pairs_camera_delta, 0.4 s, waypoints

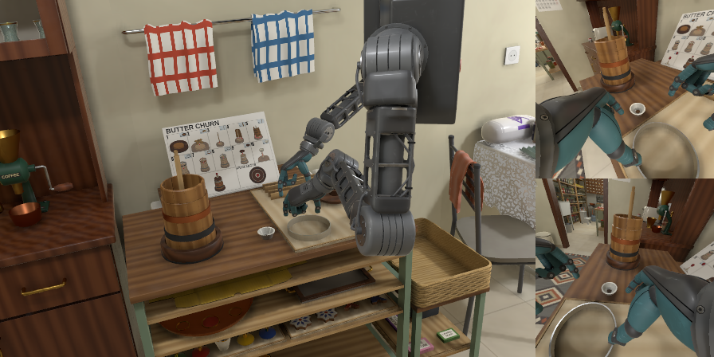R 90 42 1533, 10 99 -5, -100 10 -2, 54, tips 15 0 124, 15 94 125, 7 44 74, -10 40 66. L 101 98 1402, 6 68 73, 100 -10 1, 54, tips 16 1 125, 15 -94 125, 6 -44 75, -10 -40 67. Base. Camera 749, -8 -92 -38

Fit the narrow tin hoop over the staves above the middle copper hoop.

R: position x=+29 y=+13 z=+9 rotation rx=+0.5 ry=+0.1 rz=-0.2 grip=+1 thumb thumb_x=+0 thumb_y=+0 thumb_z=+0 index index_x=+0 index_y=+0 index_z=+0 middle middle_x=+0 middle_y=+0 middle_z=+0 ring ring_x=+0 ring_y=+0 ring_z=+0 | L: position x=+29 y=+13 z=+9 grip=+1 thumb thumb_x=+0 thumb_y=+0 thumb_z=+0 index index_x=+0 index_y=-1 index_z=+0 middle middle_x=+0 middle_y=+0 middle_z=-1 ring ring_x=+0 ring_y=+0 ring_z=+0 | base forward=+0 left=+0 turn_left=+0.0
